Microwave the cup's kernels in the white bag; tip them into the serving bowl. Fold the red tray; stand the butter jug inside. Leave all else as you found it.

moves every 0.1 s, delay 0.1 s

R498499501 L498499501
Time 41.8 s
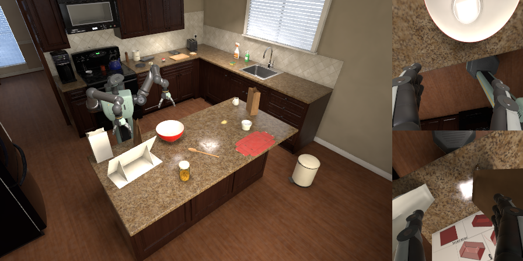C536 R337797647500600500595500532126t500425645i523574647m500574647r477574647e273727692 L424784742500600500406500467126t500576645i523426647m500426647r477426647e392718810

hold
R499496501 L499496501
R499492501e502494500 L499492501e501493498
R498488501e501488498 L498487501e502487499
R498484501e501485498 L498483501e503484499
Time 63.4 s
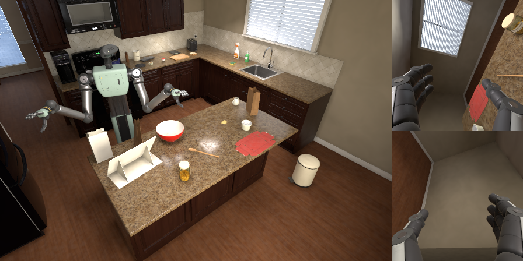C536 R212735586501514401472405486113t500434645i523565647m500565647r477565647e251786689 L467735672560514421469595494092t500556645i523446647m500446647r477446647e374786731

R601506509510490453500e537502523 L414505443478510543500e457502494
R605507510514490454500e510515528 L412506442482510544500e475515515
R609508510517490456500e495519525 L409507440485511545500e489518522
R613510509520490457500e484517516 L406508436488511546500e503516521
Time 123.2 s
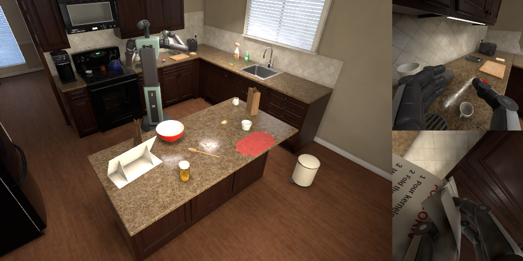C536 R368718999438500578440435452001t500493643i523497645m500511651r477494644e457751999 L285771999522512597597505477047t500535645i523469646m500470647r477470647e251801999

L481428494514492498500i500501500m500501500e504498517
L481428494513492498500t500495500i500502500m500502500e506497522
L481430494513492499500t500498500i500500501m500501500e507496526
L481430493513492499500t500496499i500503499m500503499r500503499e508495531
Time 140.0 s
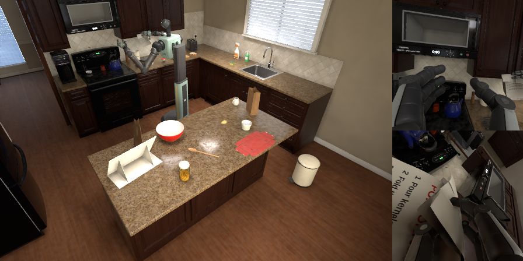C536 R288718999400500496503436424000t500494642i523496645m500511651r477494644e429751999 L246708999448473581584500554046t500533645i523469647m500469647r477469647e324788988

L503504490
hold
hold
hold
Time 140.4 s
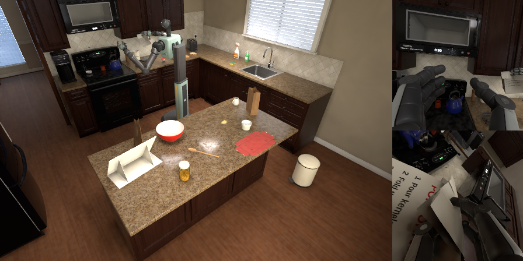C536 R288718999400500496503436424000t500494642i523496645m500511651r477494644e429751999 L247712999448474582585500553046t500533645i523469647m500469647r477469647e329789982

hold
hold
L503499500
hold
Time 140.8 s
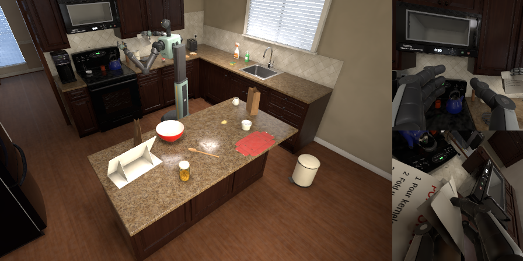C536 R288717999400500496503436424000t500494642i523496645m500511651r477494644e429751999 L247712999448474582585500553046t500533645i523469647m500469647r477469647e329789982

hold
L501499500
hold
hold
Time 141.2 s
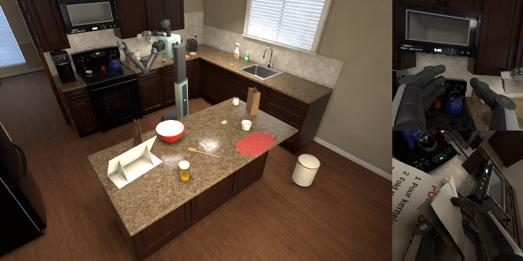C536 R288718999400500496503436424000t500494642i523496645m500511651r477494644e429751999 L247712999448474582585500553046t500533645i523469647m500469647r477469647e329789982

hold
hold
hold
hold
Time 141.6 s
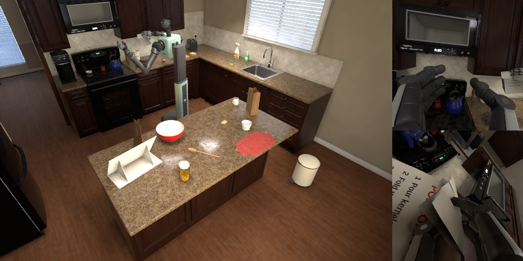C536 R288718999400500496503436424000t500494642i523496645m500511651r477494644e429751999 L248712999448474582585500553046t500533645i523469647m500469647r477469647e329789982

hold
hold
hold
hold
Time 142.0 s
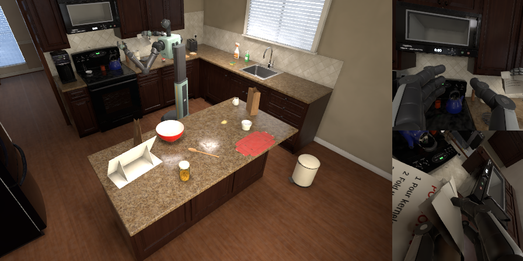C536 R288718999400500496503436424000t500494642i523496645m500511651r477494644e429751999 L248712999448474582585500553046t500533645i523469647m500469647r477469647e329789982

hold
hold
hold
hold
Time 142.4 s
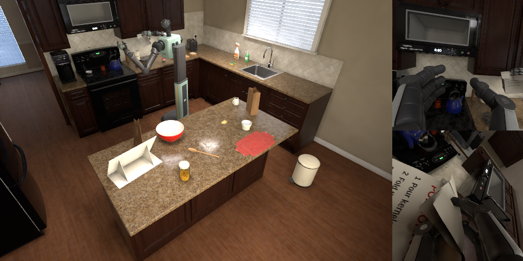C536 R288718999400500496503436424000t500494642i523496645m500511651r477494644e429751999 L248712999448474582585500553046t500533645i523469647m500469647r477469647e329789982

hold
hold
hold
hold
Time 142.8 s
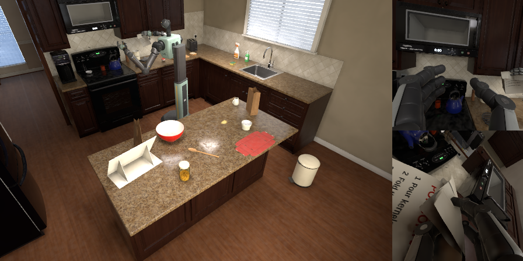C536 R288718999400500496503436424000t500494642i523496645m500511651r477494644e429751999 L248712999448474582585500553046t500533645i523469647m500469647r477469647e329789982

hold
hold
hold
hold
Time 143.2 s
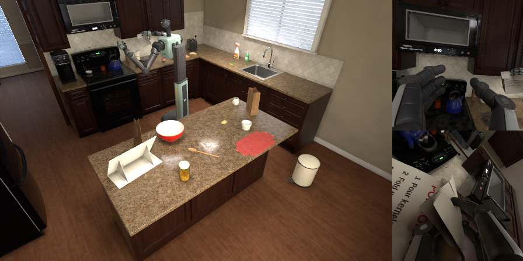C536 R288718999400500496503436424000t500494642i523496645m500511651r477494644e429751999 L248712999448474582585500553046t500533645i523469647m500469647r477469647e329789982

hold
hold
hold
hold
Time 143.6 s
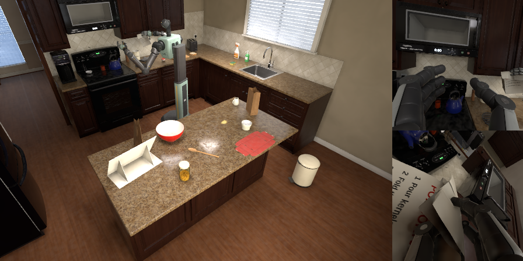C536 R288718999400500496503436424000t500494642i523496645m500511651r477494644e429751999 L248712999448474582585500553046t500533645i523469647m500469647r477469647e329789982

hold
hold
hold
hold
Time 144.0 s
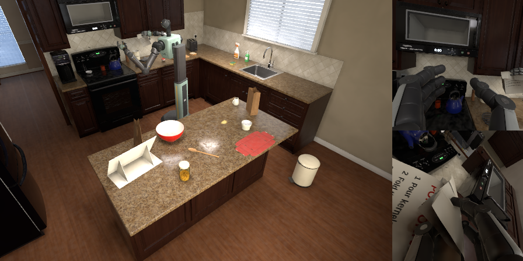C536 R288718999400500496503436424000t500494642i523496645m500511651r477494644e429751999 L248712999448474582585500553046t500533645i523469647m500469647r477469647e329789982

hold
hold
hold
hold
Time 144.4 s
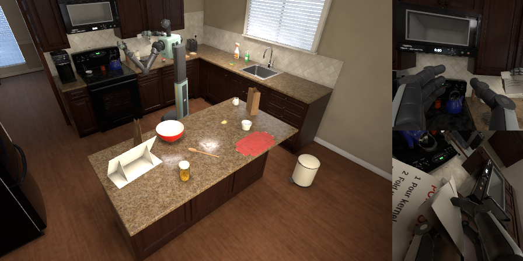C536 R288718999400500496503436424000t500494642i523496645m500511651r477494644e429751999 L248712999448474582585500553046t500533645i523469647m500469647r477469647e329789982

hold
hold
hold
hold
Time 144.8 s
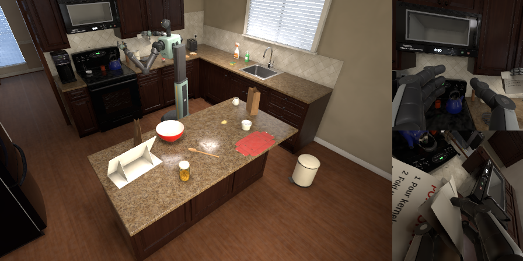C536 R288718999400500496503436424000t500493643i523496645m500511651r477494644e429751999 L248712999448474582585500553046t500533645i523469647m500469647r477469647e329789982

hold
hold
hold
L496489523501499500500t500497500i500503500m500503500r500503500
